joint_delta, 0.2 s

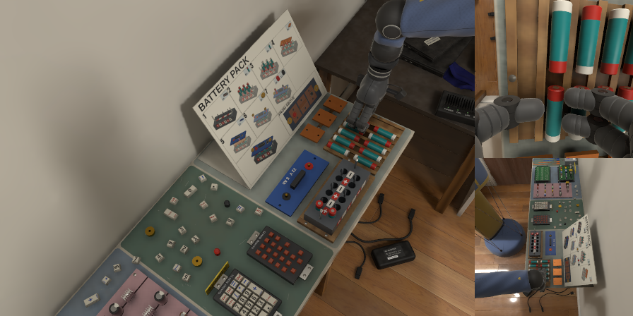R joints 90 35 -115 78 -63 14 15, 857 -259 16, -8 15 -98, -49 85 17, 19, tips 0 -22 158, 15 20 159, -15 19 159. Torso joints 773. Base. Camera 227 318 1092, 53 -15 -83, -40 -91 -9

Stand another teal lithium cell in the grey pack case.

R498500500500502498501501t500500500i500501501m500501501 B500500500
